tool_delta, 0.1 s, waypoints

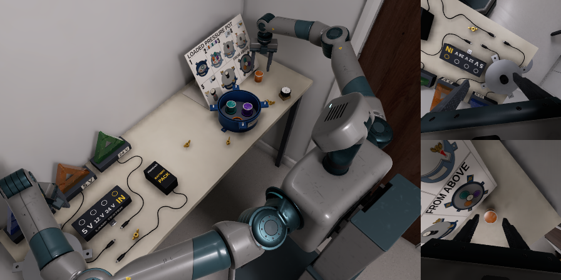R 246 1109 1290, 0 100 -1, 100 0 -6, 68. L -491 980 399, 0 100 0, -8 0 -100, 128. Base. Camera 1189, -1 80 60, 100 1 0

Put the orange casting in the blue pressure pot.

R500500501500500500500 L500500500 B500500500
